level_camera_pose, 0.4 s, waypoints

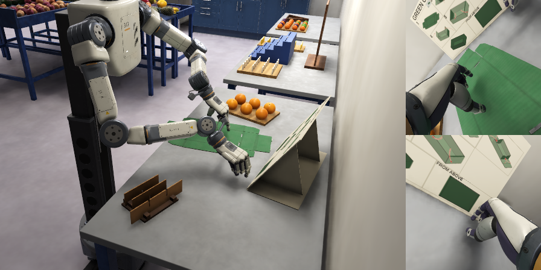R 173 742 1012, 25 97 -7, 81 -24 -54, 12, tips 15 28 125, 15 66 126, 7 43 75, -10 40 66, -21 39 60. L 99 719 1336, 5 100 7, -89 1 46, 58, tips 15 3 124, 15 -96 126, 6 -44 74, -10 -40 66, -22 -39 60. Base. Camera 1624, 2 50 87, 100 -4 0
R543686503525597493581476446012t500500500i500500500m500500500r500500500l500500500 L525680584505600507411501546058t500500500i500500500m500500500r500500500l500500500 B500500500

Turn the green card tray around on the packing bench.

R536685492527596496579476443012t500499500 L563680592505600501408504539058i500501500r499500500l501500500
